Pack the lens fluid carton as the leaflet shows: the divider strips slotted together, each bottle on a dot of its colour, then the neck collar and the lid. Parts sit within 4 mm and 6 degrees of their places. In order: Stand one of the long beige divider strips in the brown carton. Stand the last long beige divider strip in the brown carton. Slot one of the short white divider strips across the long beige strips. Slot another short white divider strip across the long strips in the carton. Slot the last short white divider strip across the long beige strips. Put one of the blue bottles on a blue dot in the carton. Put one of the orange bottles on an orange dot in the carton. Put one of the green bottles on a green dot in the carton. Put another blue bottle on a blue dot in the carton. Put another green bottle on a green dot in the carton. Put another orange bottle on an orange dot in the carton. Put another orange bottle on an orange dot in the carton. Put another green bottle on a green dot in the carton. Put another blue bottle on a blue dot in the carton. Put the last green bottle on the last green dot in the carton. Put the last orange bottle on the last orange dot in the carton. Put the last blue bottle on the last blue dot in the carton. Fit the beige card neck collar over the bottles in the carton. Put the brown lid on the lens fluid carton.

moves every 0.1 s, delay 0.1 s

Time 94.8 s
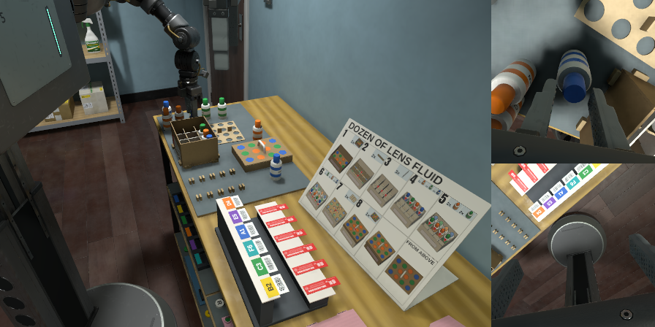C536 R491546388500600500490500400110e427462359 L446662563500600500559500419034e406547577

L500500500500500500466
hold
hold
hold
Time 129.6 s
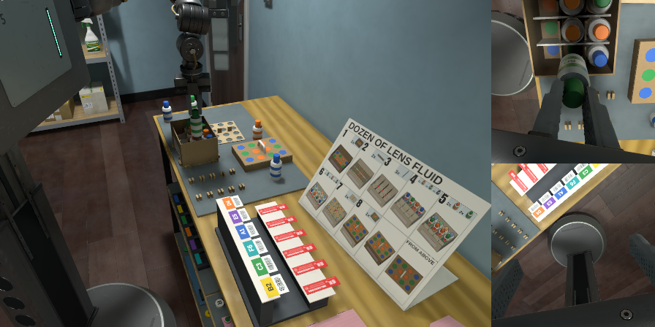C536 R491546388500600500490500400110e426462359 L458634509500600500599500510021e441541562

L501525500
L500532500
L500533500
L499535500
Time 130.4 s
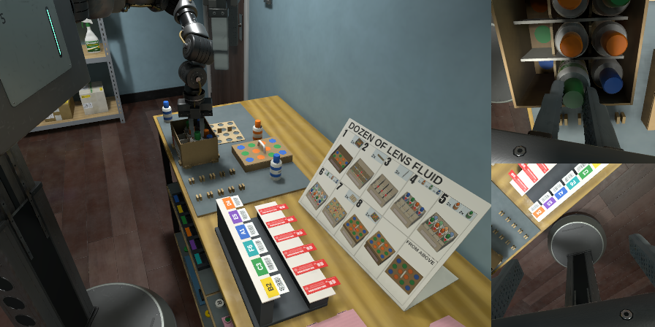C536 R491546388500600500490500400110e427462359 L458656509500600500599500510021e444553558

L500508500500500500515
L500502500500500500505
hold
hold
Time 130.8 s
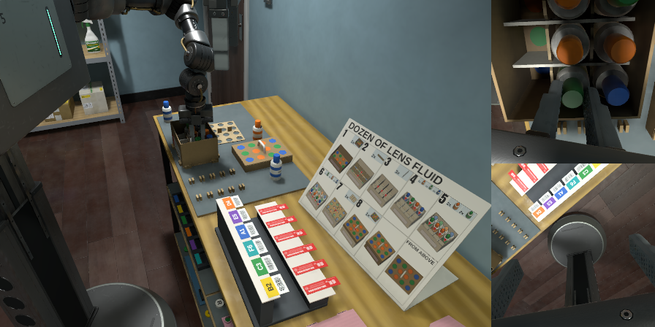C536 R491546388500600500490500400110e427462359 L458660509500600500599500510030e445555558

hold
hold
hold
hold
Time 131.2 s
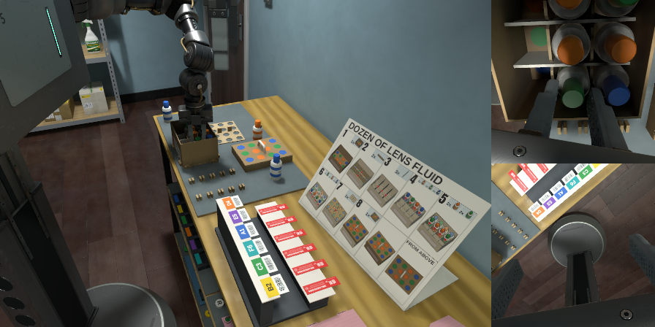C536 R491546388500600500490500400110e427462359 L458660509500600500599500510026e445555558

hold
hold
L500492500
L500482500
L499470501
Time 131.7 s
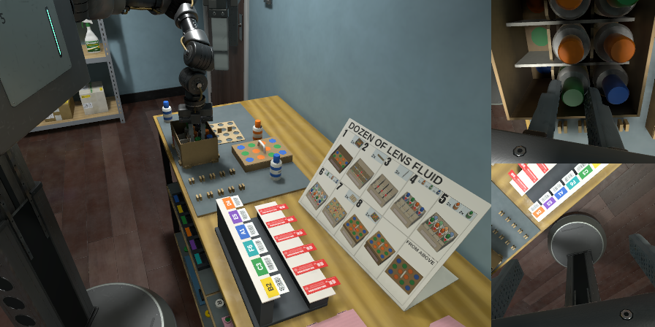C536 R491546388500600500490500400110e427462359 L458659509500600500599500510026e445555558

L496464506
L489471519500502500500
L481484533500504500518
L472495548500505500500
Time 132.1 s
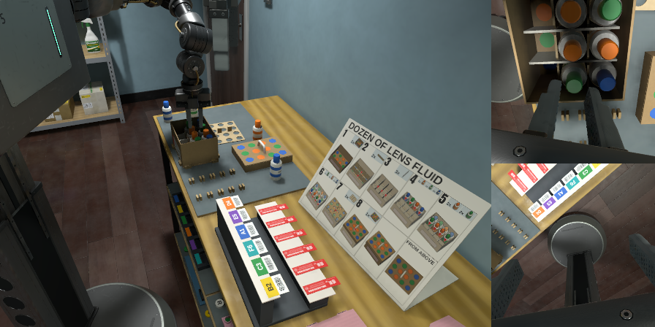C536 R491546387500600500490500400110e427462359 L455647514500600500600500509026e439548563

L467499557500505500500
L465500561500505500500
L465500561501506500500
L466500560501506500500
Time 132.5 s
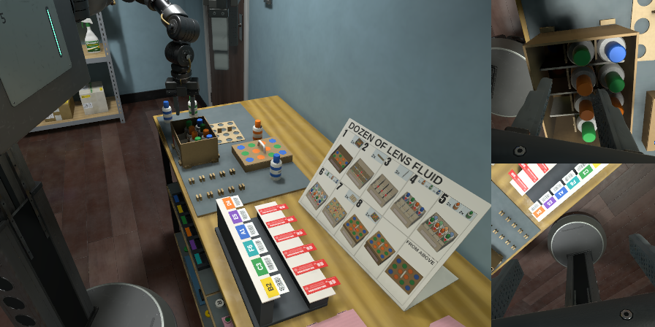C536 R491546388500600500490500400110e427462359 L443646536500600499600500502044e413546575

L466500560500506500500e430496505
L466500560500506500500e435498501
L466500560500506500500e441501497
L466500561501506500500
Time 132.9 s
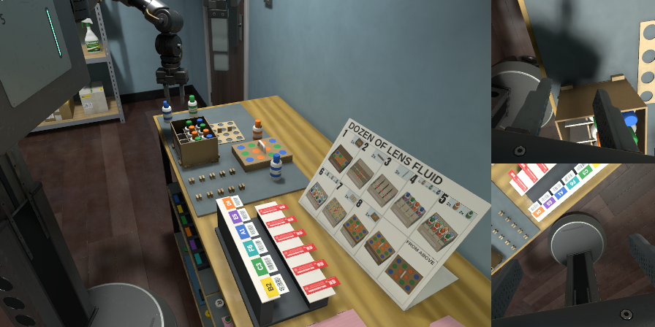C536 R491546388500600500490500400110e427462359 L431646560500600499600500493044e385544579

L467501559501506500500
L472505549501505500500
L478511538501504500500
L487514523
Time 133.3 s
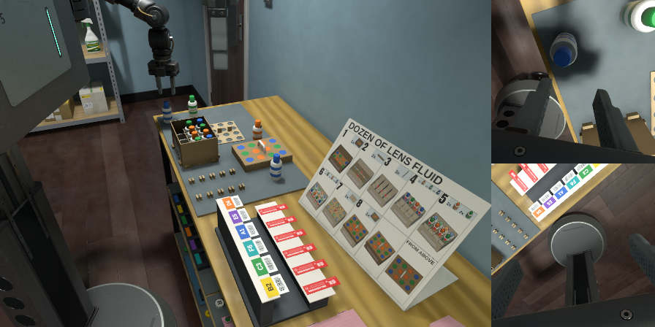C536 R490546388500600500490500400110e427462359 L419648582500600500599500486044e370543577

L495513511
L499507503500501500500
hold
L500500499
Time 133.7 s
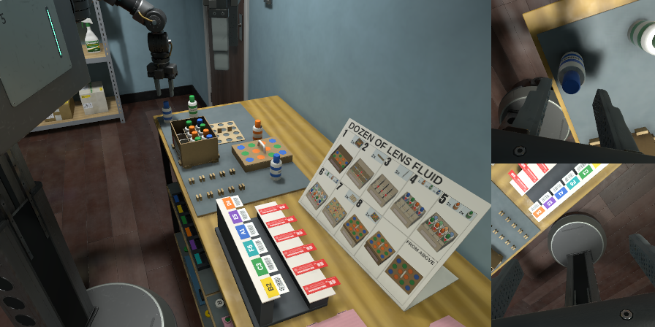C536 R491546388500600500490500400110e427462359 L416652587500600500599500484044e370543577

hold
hold
L500504499500500500490
L500510499e503504500
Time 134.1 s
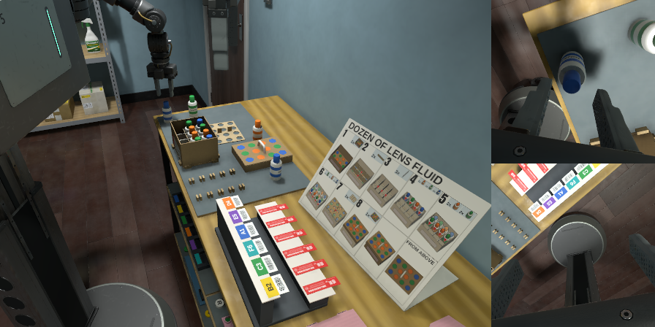C536 R491546388500600500490500400110e427462359 L416652586500600500599500484044e370543577

L500518499e508507501
L500523500
L500520500
L500512500
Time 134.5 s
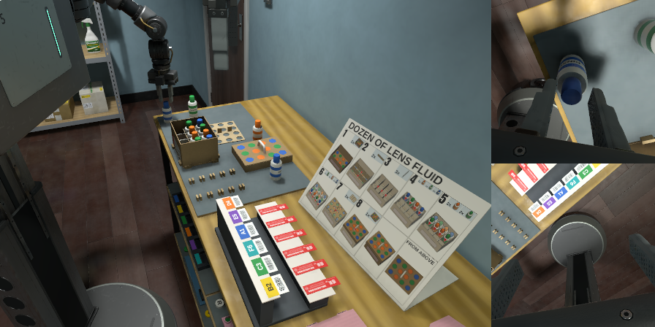C536 R491546388500600500490500400110e427462359 L416659586500600500599500484034e374545578

L500505499
hold
hold
L499499500500500500466
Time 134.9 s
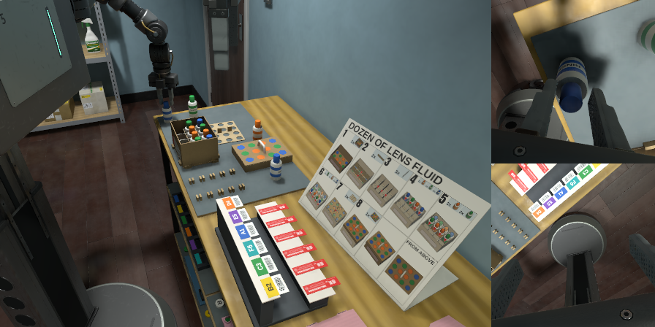C536 R491546388500600500490500400110e427462359 L416662586500600500599500484034e376546578

hold
L500500500
hold
hold
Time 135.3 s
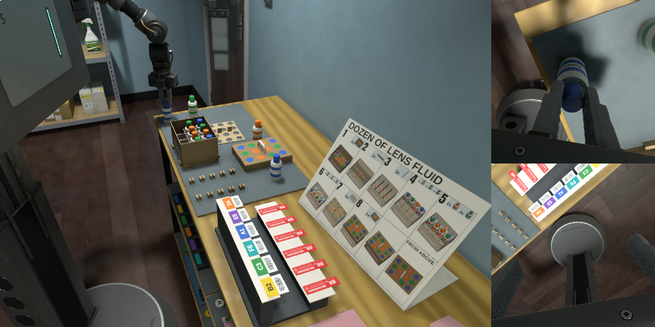C536 R491546388500600500490500400110e427462359 L416662586500600500599500484021e376546578

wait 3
L500494500
L501485498
L503468492
L507453482500501500500
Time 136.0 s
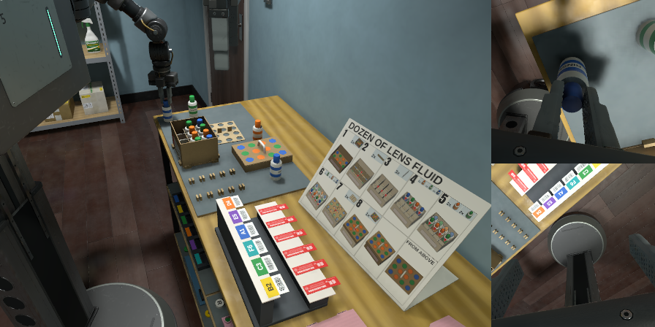C536 R491546388500600500490500400110e427462359 L416659586500600500599500484021e374545578

L513444467500503500500
L519443454500505500500
Re500500501 L523449446500505500500e511485502
L526459442500506501500e527481505
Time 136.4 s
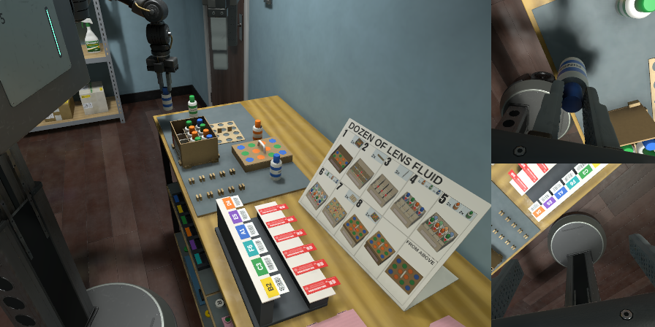C536 R490546388500600500490500400110e427462359 L421639575501600500598500481021e368540577

L526475439499506501500e541487506
L526489438499506501500
L526497438499505500500
L526500438499506500500
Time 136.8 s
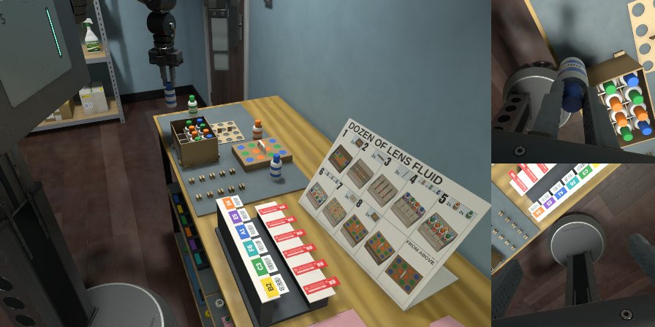C536 R491546388500600500490500400110e426462359 L430628552500600500596500473021e381536578

L525500439499506500500
L524500442500506500500
L519500455500504500500e560515488
L512500472e541503489
